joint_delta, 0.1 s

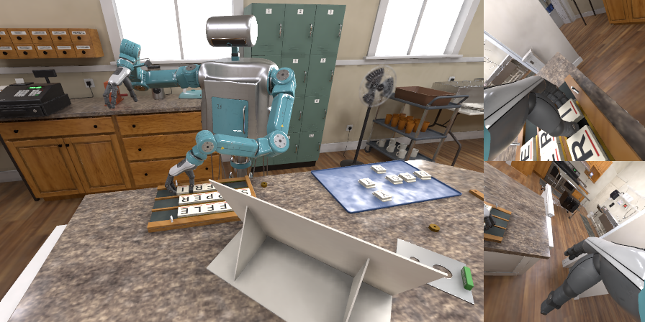R joints 68 73 -30 125 76 -97 42, 421 -342 314, 0 0 -100, 100 0 0, 96, tips 15 -12 123, 21 106 124, 4 106 125. L joints 49 11 -48 83 44 -69 -9, 522 -3 36, 0 -1 -100, -58 82 -1, 44, tips 14 -17 125, 21 -76 126, 4 -76 126. Torso joints 368. Base. Camera 1064 506 542, -80 -37 -48, -42 91 -1

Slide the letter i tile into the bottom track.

L495509502515502494503507t500504500i500495500m500496500
